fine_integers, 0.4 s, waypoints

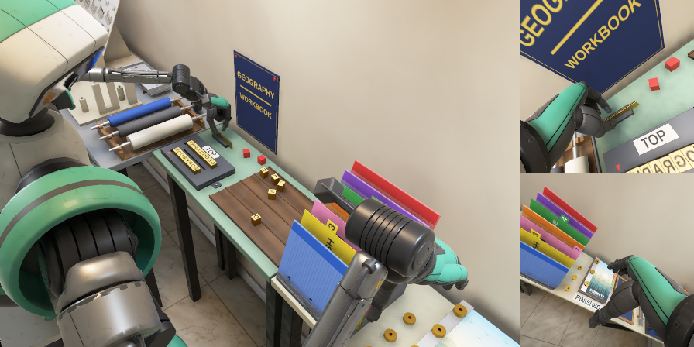R 380 -459 1093, 0 0 -100, 100 0 0, 96, tips 15 -12 123, 21 106 124, 4 106 125, -13 107 122, -28 104 102. L 553 351 852, -1 0 -100, -100 -3 1, 5, tips 15 -32 125, 16 -61 125, 6 -43 75, -10 -40 66, -21 -39 60. Base. Camera 24 -621 1585, 44 63 -64, 82 -58 0
38011,-45934,109285,-22208,-22217,2,9600,1494,-1202,12307,2112,10564,12424,394,10633,12532,-1255,10668,12163,-2815,10436,10223,55286,35062,85215,22452,-21876,-186,477,1519,-3228,12473,1589,-6084,12498,645,-4325,7451,-1048,-4035,6594,-2143,-3898,5984,0,0,0

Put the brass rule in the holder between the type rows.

37993,-45932,109284,-22205,-22223,4,9600,1492,-1200,12307,2112,10562,12425,393,10631,12533,-1256,10666,12164,-2816,10434,10224,55672,35260,84632,22594,-21798,-173,487,1536,-3228,12478,1592,-6098,12526,656,-4325,7424,-1013,-4049,6553,-2079,-3891,5945,-1,-3,-2
